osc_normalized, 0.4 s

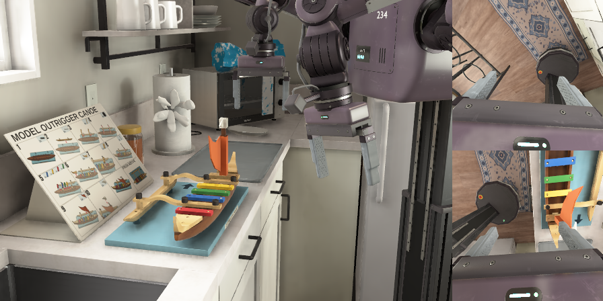R 392 -92 284, 0 1 -100, 83 -55 0, 110. L 426 349 233, -18 12 -98, 19 -97 -16, 110. Base. Camera 904 1062 487, -33 -91 -25, -94 34 0

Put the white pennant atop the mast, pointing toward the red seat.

done
